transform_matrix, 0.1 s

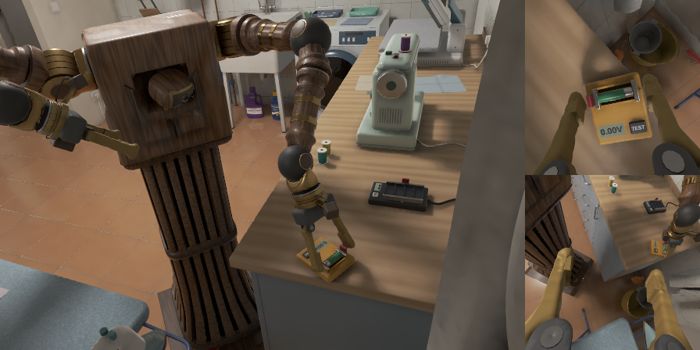R 383 -135 303, -14 74 -66, 97 24 7, 100. L 628 204 42, 42 14 -90, 30 -96 -1, 80. Camera 1167 -104 641, -80 26 -53, 38 92 -12
right matrix: -0.207 0.968 -0.140 0.383 0.627 0.241 0.741 -0.135 0.751 0.066 -0.657 0.303; gripper: 0.100
left matrix: 0.856 0.295 0.424 0.628 0.262 -0.955 0.137 0.204 0.446 -0.006 -0.895 0.042; gripper: 0.080

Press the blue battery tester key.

right matrix: -0.207 0.968 -0.138 0.383 0.628 0.240 0.740 -0.135 0.750 0.067 -0.658 0.303
left matrix: 0.856 0.295 0.425 0.616 0.262 -0.955 0.137 0.193 0.446 -0.006 -0.895 0.060
